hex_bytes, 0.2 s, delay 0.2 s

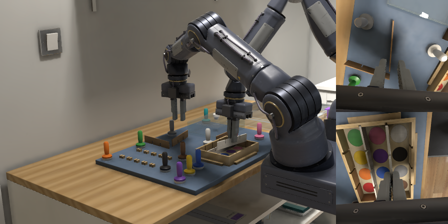R 191 497 1531, -6 100 -7, 75 0 -66, 3. L 22 464 1695, 0 100 0, 88 0 -48, 20. Base. Camera 575, -1 25 97, 100 4 0

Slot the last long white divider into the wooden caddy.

8077DD801800800800F2D800800800800800800D18800800800
